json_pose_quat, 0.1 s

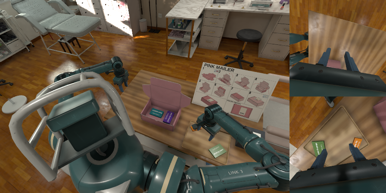R 415 -295 93, -1 0 -100, 48 87 -1, 71. L 494 275 180, 1 0 -100, 100 0 1, 45. Base. Camera -62 -248 897, 56 37 -74, 45 -89 -10
{"right": {"position": [0.415, -0.295, 0.093], "rotation": [0.005, -0.250, -0.968, 0.003], "gripper": 0.071}, "left": {"position": [0.494, 0.275, 0.180], "rotation": [0.003, 0.709, 0.705, 0.006], "gripper": 0.045}, "base": [0.000, 0.000, 0.000]}

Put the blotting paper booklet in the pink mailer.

{"right": {"position": [0.397, -0.350, 0.091], "rotation": [0.005, -0.301, -0.954, 0.003]}, "left": {"position": [0.494, 0.274, 0.180]}}
